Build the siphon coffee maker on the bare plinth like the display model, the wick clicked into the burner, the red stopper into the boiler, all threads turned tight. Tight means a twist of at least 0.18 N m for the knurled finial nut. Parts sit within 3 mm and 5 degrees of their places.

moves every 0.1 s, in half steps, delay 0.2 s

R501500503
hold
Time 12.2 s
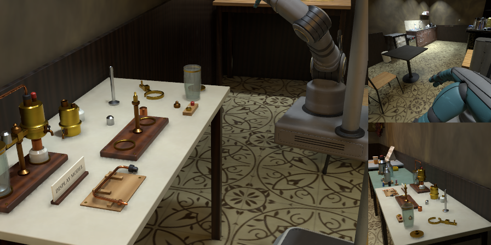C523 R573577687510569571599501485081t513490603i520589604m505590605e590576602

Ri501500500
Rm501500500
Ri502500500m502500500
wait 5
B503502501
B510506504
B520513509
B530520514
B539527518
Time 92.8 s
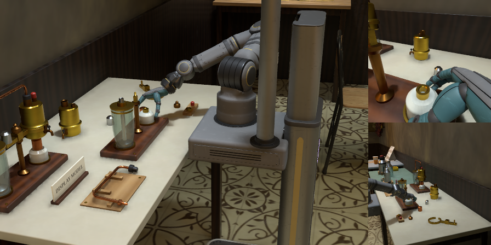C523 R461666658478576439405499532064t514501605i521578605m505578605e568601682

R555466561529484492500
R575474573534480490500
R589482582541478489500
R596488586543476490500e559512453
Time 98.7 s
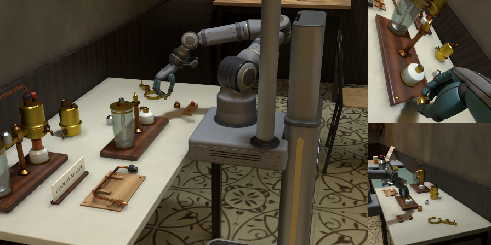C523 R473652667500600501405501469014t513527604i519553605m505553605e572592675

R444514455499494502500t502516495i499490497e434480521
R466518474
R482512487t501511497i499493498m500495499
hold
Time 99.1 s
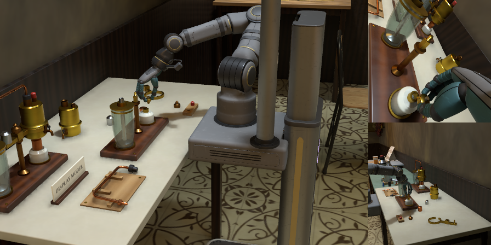C523 R461652657500600502407500464013t513527604i520553605m505553605e560587679

hold
hold
R500502500
R500502500496500500500
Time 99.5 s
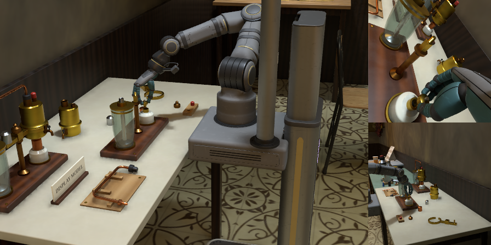C523 R460653656499600501407500463014t513527604i520553605m505553605e558587679

R502504501494500499500
R502504501490500497500
R502504501492500498500
R500504500492500498500
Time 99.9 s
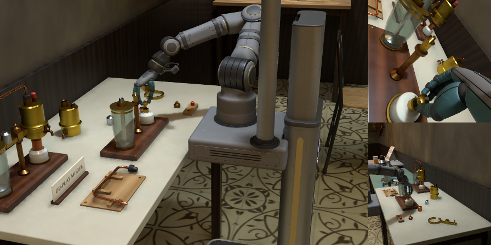C523 R460654656500600499407499464014t513527604i520553605m505553605e559588680

R500502500494500499500
R500502500494500499500
hold
R499502502
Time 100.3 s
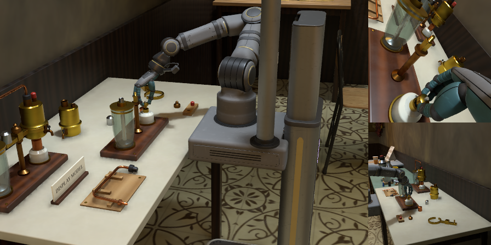C523 R460654656500600495407498464014t513527604i520553605m505553605e559590681

R499506502
R499510502
R500514500
R498516499
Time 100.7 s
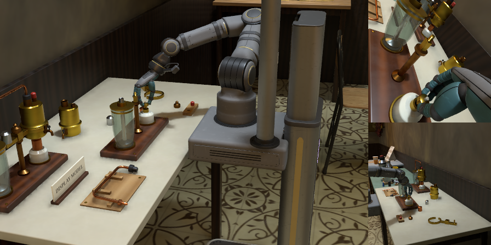C523 R460655656500600494407498464014t513527604i520553605m505553605e559591681

R500518500t502512496i499492498m500495498
R500518500t502514495i499491497m500494497
R500516500t502515495i498490497m500493497
Rt502516494
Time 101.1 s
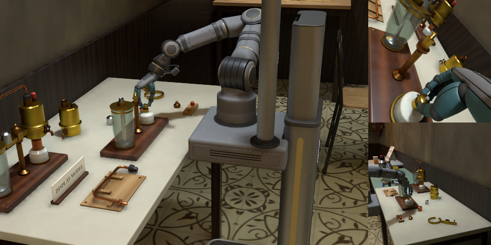C523 R460657656500600494407498464013t514527604i520553605m505553605e559591682

Rm500494498
hold
hold
Rt501508498i499495498m500497499
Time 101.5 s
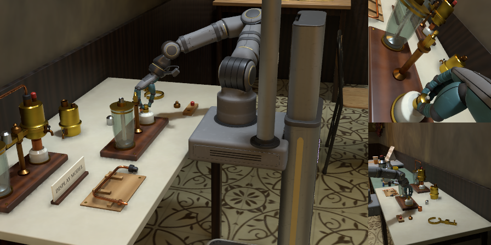C523 R460657656500600494407497464013t514527604i520553605m505552605e558591682

Rt500500501i500499500m500499500
Rt500499500i500501500m500501500
Rt500499500i500501500m500502500
R500504500t500499500i500502500m500502500
Rt500498500i500503500m500503500
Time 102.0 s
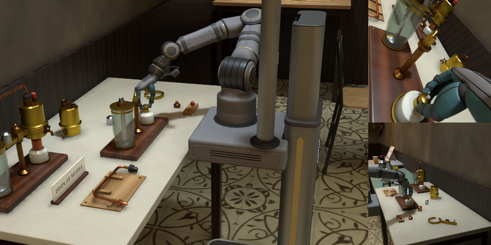C523 R460658656500600494407498464016t513525604i520554605m505553605e558591682

Rt500494500i500506500m500506500
Rt500494500i500505500
Ri500503500
hold
